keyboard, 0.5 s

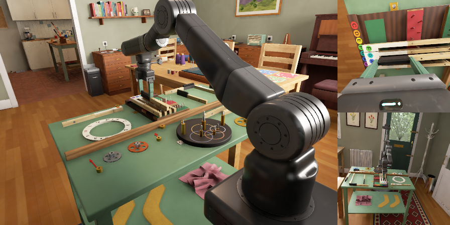R -130 322 1021, -2 100 3, 59 4 -81, 89. Base. Camera 410, -2 39 92, 100 4 0

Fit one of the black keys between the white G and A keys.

> a1 f24 w2 k1 l1 x10
